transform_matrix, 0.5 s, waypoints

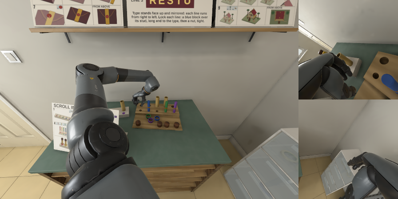R 543 -205 431, 0 0 -100, 100 0 0, 96, tips 17 -13 122, 29 106 123, 6 107 125, -18 107 121. L 408 583 144, -11 -4 -99, 45 -89 -1, 26, tips 17 -26 124, 25 -68 125, 6 -68 125, -13 -40 66. Base. Head 52 37. Camera 103 69 635, 49 63 -60, 79 -62 0
right matrix: 0.001 1.000 0.000 0.543 1.000 -0.001 0.000 -0.205 0.000 0.000 -1.000 0.431; gripper: 0.096; thumb: 0.017 -0.013 0.122; index: 0.029 0.106 0.123; middle: 0.006 0.107 0.125; ring: -0.018 0.107 0.121
left matrix: 0.884 0.455 -0.108 0.408 0.453 -0.891 -0.043 0.583 -0.116 -0.011 -0.993 0.144; gripper: 0.026; thumb: 0.017 -0.026 0.124; index: 0.025 -0.068 0.125; middle: 0.006 -0.068 0.125; ring: -0.013 -0.040 0.066
base: 0.000 0.000 0.000
head: 0.908 0.647

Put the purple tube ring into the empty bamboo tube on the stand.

left matrix: 0.704 0.710 -0.013 0.448 0.710 -0.704 0.003 0.477 -0.007 -0.012 -1.000 0.066; gripper: 0.050; thumb: 0.017 -0.013 0.123; index: 0.026 -0.080 0.125; middle: 0.006 -0.080 0.125; ring: -0.014 -0.040 0.066
